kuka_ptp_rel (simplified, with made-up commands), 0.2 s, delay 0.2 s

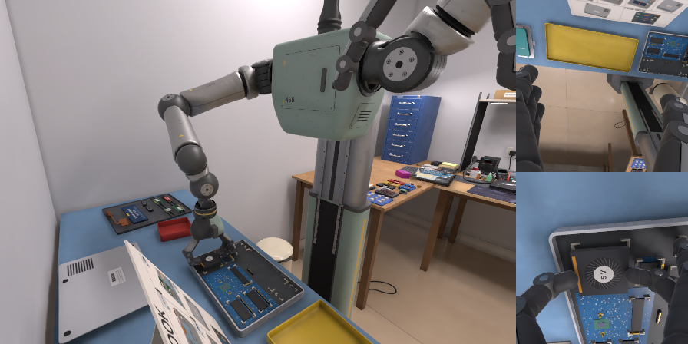R joints 70 24 -108 100 -67 -21 -13, 406 -88 29, -2 0 -100, -100 4 2, 47, tips 0 -33 131, 23 80 144, 0 31 132, -23 78 144. L joints -5 138 21 117 -74 47 -135, 412 364 513, 0 0 -100, 0 -100 0, 126, tips 0 76 145, 23 -74 147, 0 -74 147, -23 -74 147. Torso joints 852. Base. Camera 690 464 482, -62 -73 -28, -77 64 3

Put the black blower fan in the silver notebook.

R: PTP_REL {A1 -0.21, A2 -0.15, A3 -0.10, A4 -0.36, A5 0.24, A6 -0.09, A7 -0.23}
R: GRIP(31.8)
